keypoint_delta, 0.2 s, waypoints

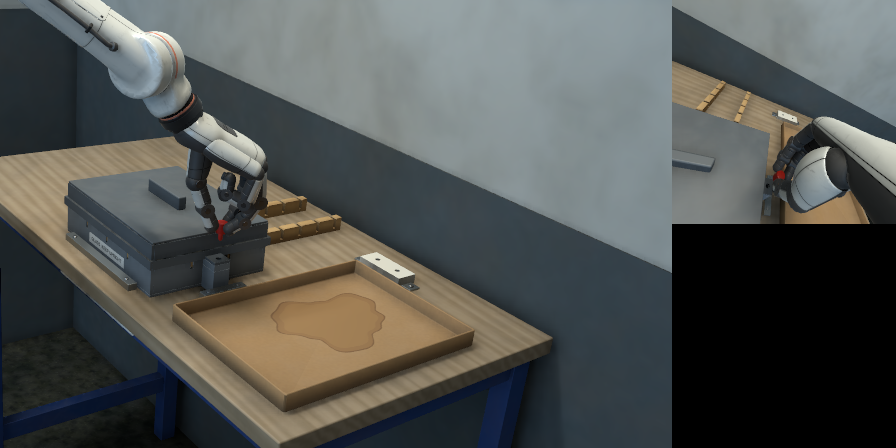R -113 569 1366, -3 100 8, 94 0 35, 6, tips 21 53 176, 33 82 178, 8 78 177, -14 61 80, -31 59 72. Base. Camera 690, 4 38 93, 99 -12 0

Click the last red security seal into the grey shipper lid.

R500504500505499502494499497t502512496i498491497m500497499r500500500l501500500 B500500500
